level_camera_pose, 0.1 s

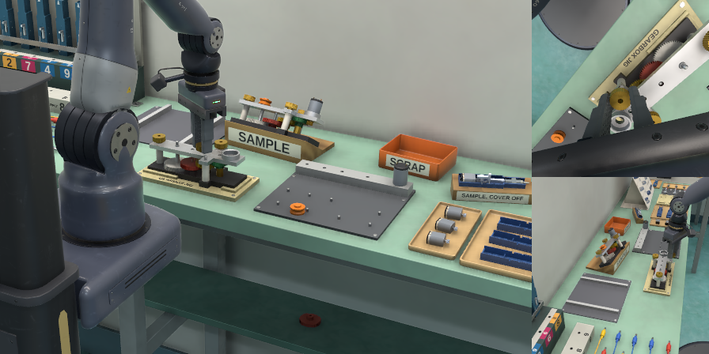R -116 684 1618, 0 100 0, -55 0 84, 25. Base. Camera 782, 1 42 91, 100 -1 0
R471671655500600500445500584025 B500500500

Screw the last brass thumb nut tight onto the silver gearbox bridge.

R472672655500600500445500584000
